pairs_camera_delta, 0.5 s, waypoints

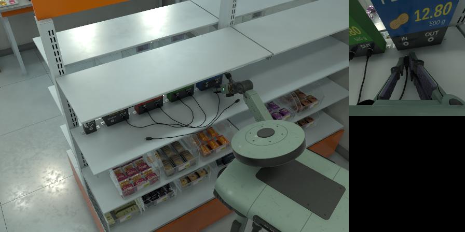R 250 -158 1960, -50 -1 86, 85 -16 50, 12. Base. Camera 1251, 1 -74 -67

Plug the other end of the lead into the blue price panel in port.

position x=-8 y=-2 z=+11 rotation rx=-0.3 ry=-1.6 rz=-1.2 grip=-12
